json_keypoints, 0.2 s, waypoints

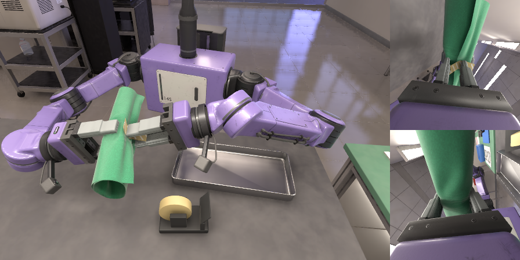R 548 32 254, -33 93 18, -23 10 -97, 61. L 533 68 258, 31 -91 -27, 25 -20 95, 27. Base. Camera 817 289 566, -72 -24 -65, -33 94 1
{"right": {"points": [587.7, -78.8, 232.9, 556.8, 28.1, 293.3, 538.2, 36.4, 214.9]}, "left": {"points": [495.3, 176.7, 291.2, 539.0, 63.0, 280.7, 527.1, 72.2, 236.3]}, "base": [0.0, 0.0, 0.000]}

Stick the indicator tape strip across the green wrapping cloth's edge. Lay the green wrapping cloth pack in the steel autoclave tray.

{"right": {"points": [586.4, -75.9, 234.3, 554.2, 31.4, 290.2, 537.8, 38.7, 220.8]}, "left": {"points": [491.7, 176.9, 273.2, 534.0, 63.4, 258.9, 522.7, 72.8, 217.7]}, "base": [0.1, 0.0, 0.000]}
